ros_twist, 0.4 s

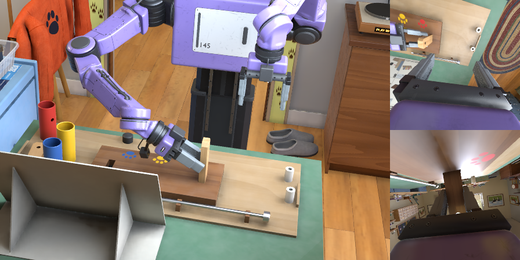R 567 -12 88, 4 87 -49, -100 4 0, 39. L 555 130 288, 0 0 -100, 0 100 0, 94. Base. Camera 1998 94 1066, -85 -7 -52, -13 99 7

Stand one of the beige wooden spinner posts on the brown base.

right_twist: {linear: {x: 0.002, y: 0.001, z: -0.002}, angular: {x: 0.01, y: 0.00, z: 0.01}}
right_gripper: {position: 0.060}
left_twist: {linear: {x: 0.000, y: 0.000, z: 0.000}, angular: {x: 0.00, y: 0.00, z: 0.00}}
left_gripper: {position: 0.094}
cmd_vel: {linear: {x: 0.000, y: 0.000}, angular: {z: 0.000}}
